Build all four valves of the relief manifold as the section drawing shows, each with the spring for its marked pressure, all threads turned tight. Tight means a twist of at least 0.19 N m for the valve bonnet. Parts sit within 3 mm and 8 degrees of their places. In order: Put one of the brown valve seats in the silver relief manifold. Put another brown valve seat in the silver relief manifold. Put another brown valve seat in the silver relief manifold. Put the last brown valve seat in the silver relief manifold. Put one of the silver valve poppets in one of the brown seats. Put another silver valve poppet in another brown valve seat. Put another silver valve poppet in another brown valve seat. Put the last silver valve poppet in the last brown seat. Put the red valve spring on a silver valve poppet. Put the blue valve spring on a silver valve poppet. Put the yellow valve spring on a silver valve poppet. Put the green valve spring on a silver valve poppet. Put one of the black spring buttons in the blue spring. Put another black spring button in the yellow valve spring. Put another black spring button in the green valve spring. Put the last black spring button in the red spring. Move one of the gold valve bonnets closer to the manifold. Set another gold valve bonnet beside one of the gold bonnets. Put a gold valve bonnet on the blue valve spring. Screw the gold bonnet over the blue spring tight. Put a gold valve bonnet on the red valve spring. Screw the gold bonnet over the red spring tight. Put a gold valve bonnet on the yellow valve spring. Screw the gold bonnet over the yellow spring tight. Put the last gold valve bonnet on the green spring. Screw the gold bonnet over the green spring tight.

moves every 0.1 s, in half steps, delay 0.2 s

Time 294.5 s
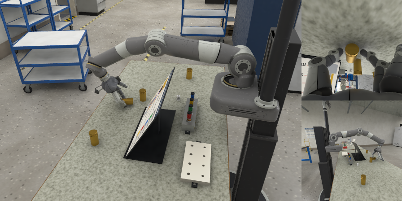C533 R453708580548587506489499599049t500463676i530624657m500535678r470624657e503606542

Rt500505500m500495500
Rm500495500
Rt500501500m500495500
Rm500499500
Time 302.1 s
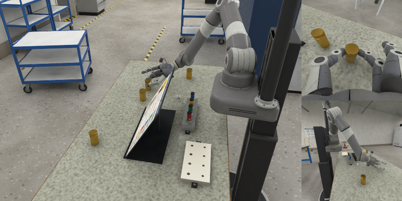C533 R492701624415549481477498597033t500470675i530595676m500527678r470595676e598583616

hold
R500500500t500507498m500489497
Rt500499500m500499500
Rt500498500m500501500
Rt500497500m500503500
Rt500497500m500504500
Rt500493500i500508496m500508500r500508496
Ri500516491r500519490
Ri500517490r500520488
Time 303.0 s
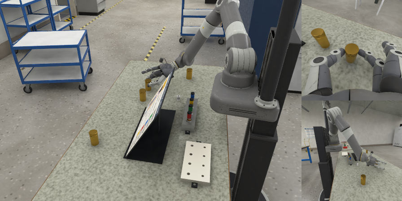C533 R492701624415549481477498597039t500467675i530595676m500530678r470595676e598583616

Ri500516490r500517489
Ri500513491m500501500r500510492
R500492500i500510492r500509492
R500476500i500508494
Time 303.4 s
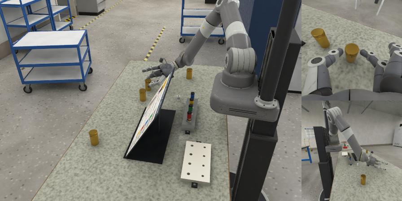C533 R492701624415549481477498597052t500461676i530612666m500536678r470615665e598583616

R498456499
R499438497501500498500r500508493
R494434487501500494500i500501499
R482440468502498489500r500505496
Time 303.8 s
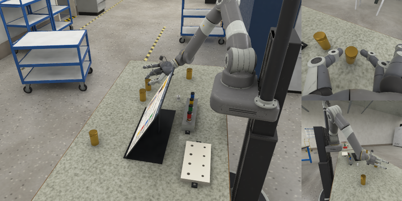C533 R492696624415549481478498597052t500461676i530624658m500536678r470619662e598579614

R468454444504498486500r500502498
R457468424504498481500
R452476409505498480500
R447482404505496480500
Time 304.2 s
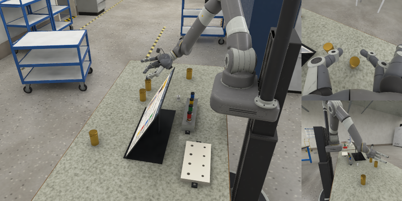C533 R488683617419555482477498597052t500461676i530625657m500537678r470624657e593563603

R449490405504496477500
R449492405504496477500
R449494405505496480500
R452494412507496481500e447478443
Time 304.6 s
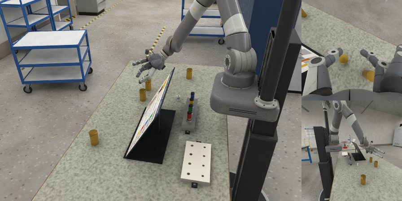C533 R478680596429568482475498597052t500461676i530625657m500537678r470625657e580551589

R457496419506498482500e451482446
R462496431505498484500e450484443
R467496439504496486500e450484438
R469496442503498488500e452486432
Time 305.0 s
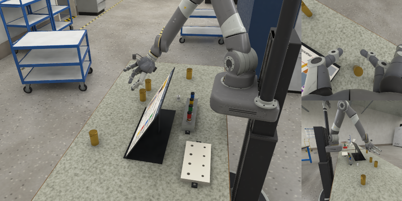C533 R468679577440579484472499596052t500461676i530625657m500537678r470625657e568546577

R470496441503498488500e454488429
R469496442505498487500e456492430
R469498442505498487500e459496432
R467496441504498486500e461500433
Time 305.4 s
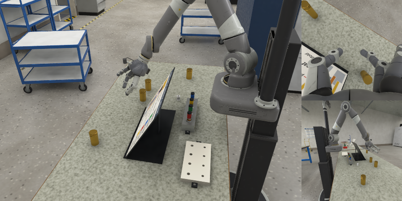C533 R461678563449584485470499595052t500461676i530625657m500537678r470625657e558543563

R467496439504498486500e462502431
R467496434506498485500e463506436
R461496424506498482500e462512438
R453496414507498481500e454520436
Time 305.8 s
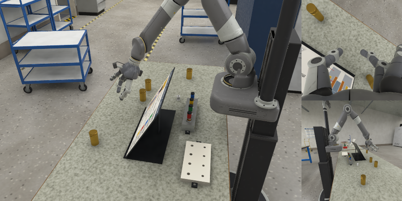C533 R454678550458590486468499595052t500461676i530625657m500537678r470625657e549543548

R449498405508496479500
R447498404508496479500
R447498401507498481500
R448500402507498481500
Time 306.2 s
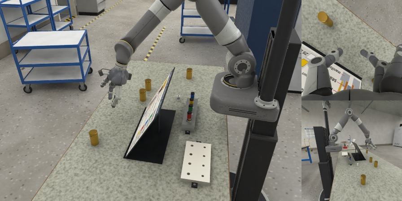C533 R444677531472595490466500594052t500461676i530625657m500537678r470625657e539547534

R449506405508496479500
R448512407509496480500
R456520421507498483500
R469526438504498489500
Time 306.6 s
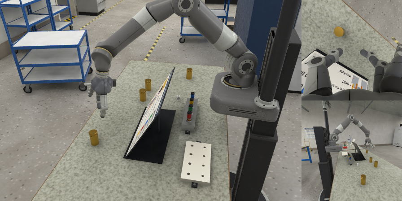C533 R434677510487599495464500593052t500461676i530625657m500537678r470625657e527559518

R480526463502498492500
R490524482501500494500
R496518495
R498512499
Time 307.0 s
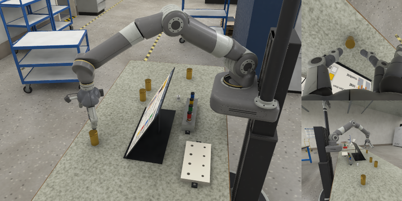C533 R426682496498600500462500593052t500461676i530625657m500537678r470625657e517574509

R500504500500500500500
hold
hold
hold
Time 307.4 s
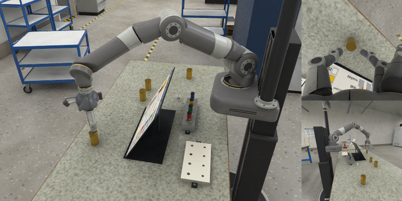C533 R426685495500600500463500593052t500461676i530625657m500537678r470625657e515577508

R502500501
R500508500
R501518498
R503528499
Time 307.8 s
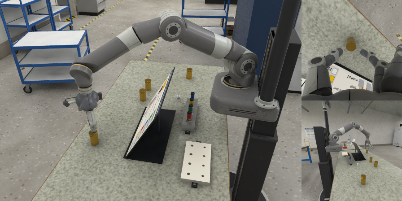C533 R426686495500600500463500593052t500461676i530625657m500537678r470625657e516577508

R503534499
R501532498
R500528500
R500522500
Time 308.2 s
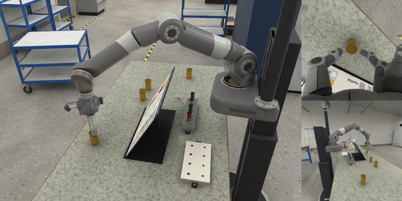C533 R426691495500600500463500593052t500461676i530625657m500537678r470625657e514579508

R500514500
R500508500
hold
hold
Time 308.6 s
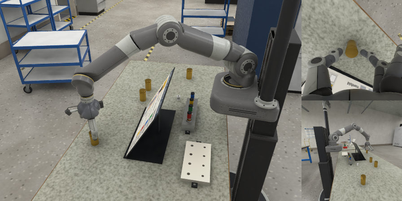C533 R426696494500600500463500593052t500461676i530625657m500537678r470625657e513582508

R500500500
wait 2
Rt500504500m500496500
Rm500495500
Rt500504500
Rt500504500m500495500
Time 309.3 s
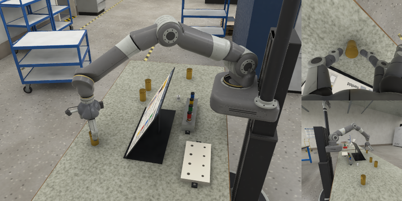C533 R426697494500600500463500593050t500462676i530625657m500535678r470625657e513582507

Rt500504500m500495500
Rt500504500
Rt500504500m500495500
Rt500504500m500501500
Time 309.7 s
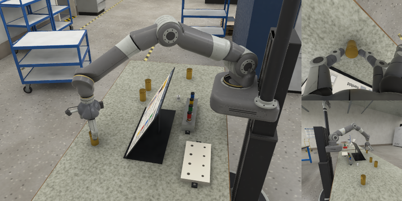C533 R426697494500600500463500593040t500467675i530625657m500529678r470625657e513582507

Rt500501500m500501500
Rt500504499i500498502m500492498r500498502
Rt500509498i500493506m500482495r500493506
Rt500514496m500476492
R500498500i500493506m500479493r500493506
R502488501t500515495i500492506m500478492r500492506
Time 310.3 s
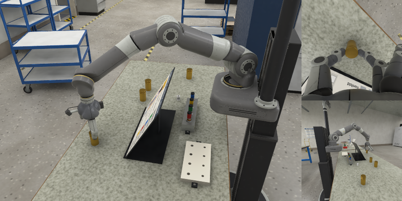C533 R426697494500600500463500593035t500469676i530623658m500527678r470623658e513582507

R503472502i500492506r500492506
R510448511500498500500i500492506r500492506
R520430521500496500500t500514496i500492505r500492505
R537422536500494500500i500492505r500493504
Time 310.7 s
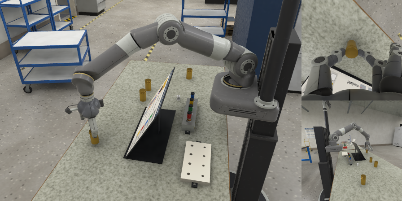C533 R427693495500600500463500593033t500470675i530612667m500527678r470612667e514580508

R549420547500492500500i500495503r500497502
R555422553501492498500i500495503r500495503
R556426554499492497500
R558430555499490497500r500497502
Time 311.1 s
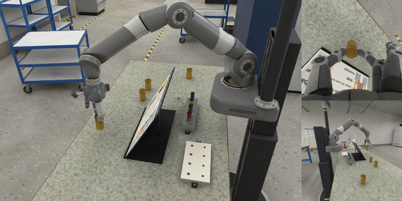C533 R435677503499600500458500591033t500470675i530605672m500527678r470606671e522566512

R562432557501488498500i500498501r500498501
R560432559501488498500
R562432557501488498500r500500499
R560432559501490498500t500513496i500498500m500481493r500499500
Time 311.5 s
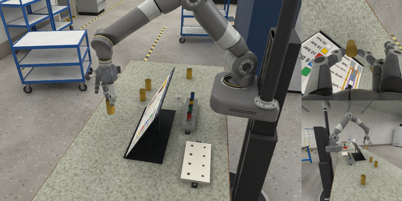C533 R448662516499600500451500587033t500470675i530601674m500526678r470602674e536551519

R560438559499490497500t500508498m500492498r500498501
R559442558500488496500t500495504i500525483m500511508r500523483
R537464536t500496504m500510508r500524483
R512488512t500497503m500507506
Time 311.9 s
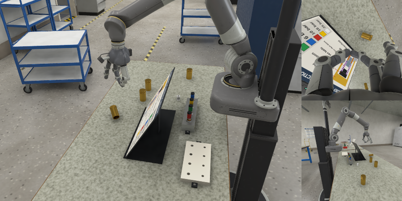C533 R460649527499600499445500583000t500484672i530599674m500505670r470601674e551540525

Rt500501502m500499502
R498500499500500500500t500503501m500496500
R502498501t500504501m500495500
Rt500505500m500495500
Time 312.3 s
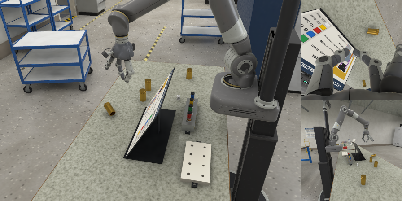C533 R464644532500600500442500581009t500481676i530624657m500513678r470624657e556537527

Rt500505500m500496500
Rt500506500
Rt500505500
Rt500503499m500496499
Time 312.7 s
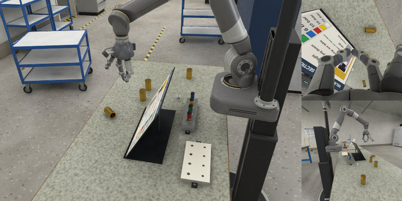C533 R464644532500600500442500581000t500485676i530624657m500508678r470624657e556537527

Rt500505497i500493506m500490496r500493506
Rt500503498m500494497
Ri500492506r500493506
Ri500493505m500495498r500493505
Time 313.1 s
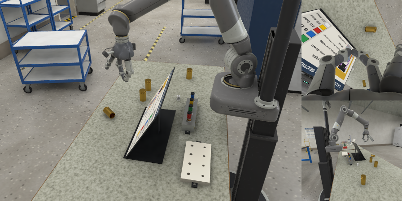C533 R464644532500600500442500581000t500488676i530622659m500507678r470622659e556537527

R495508504501502498500t500499499i500497502m500500499r500497502
R488518509502506497500t500487501i500504497m500514501r500503498
R480532514504514493500t500478500i500509493m500526500r500509493
R474544520505526491500t500476500i500509493m500527500r500509493
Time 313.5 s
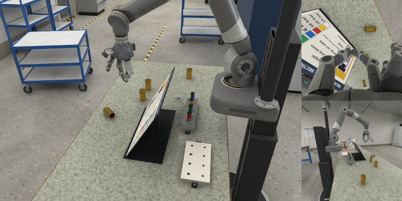C533 R464645532500600500443500582000t500487676i530615665m500508678r470615665e555537527

R471546522505534491500i500506495
R472542520504536493500
R475540518502534492500
R475538518502534492500
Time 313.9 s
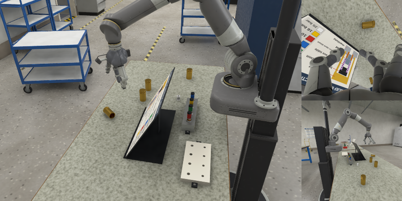C533 R459653536507600503458500591044t500466676i530623658m500533678r470624658e544544526

R475536518502536492500
R478534517501536494500
R480534518501536494500
R480534518501536494500
